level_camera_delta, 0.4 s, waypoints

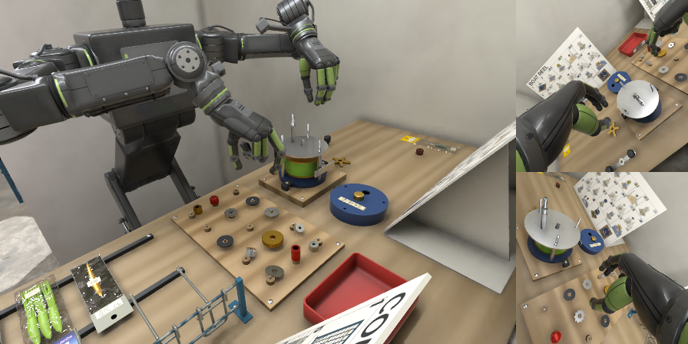R -24 281 527, 1 100 0, 97 0 -23, 59, tips 15 12 124, 23 88 126, 6 84 125, -10 40 66, -21 39 59. L 127 212 726, 2 100 -6, -50 6 86, 20, tips 15 -29 124, 24 -64 125, 6 -64 125, -10 -40 66, -21 -39 60. Base. Camera 408, -3 49 87, 100 7 0

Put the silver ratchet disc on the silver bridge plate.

R442564490501472500479t500509500i500486500m500489500r500500499l500500500 L547523534506487502501t499500500i500500500m500500500r500500499l500500500 B500500500
